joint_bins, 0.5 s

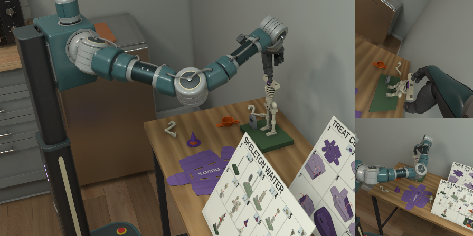R joints 68 52 -41 66 89 -88 -52, 621 -350 1094, 3 -8 -100, 53 85 -6, 59, tips 15 8 125, 23 82 126, 6 82 126, -10 40 66, -21 39 59. Torso joints 757. Base. Camera -353 -1643 1903, 36 78 -51, 88 -47 -8

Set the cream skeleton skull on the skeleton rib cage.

110 154 128 176 97 154 215 109 128 132 128 128 124 128 128 124 128 128 128 128 128 128 128 128 128 128 128
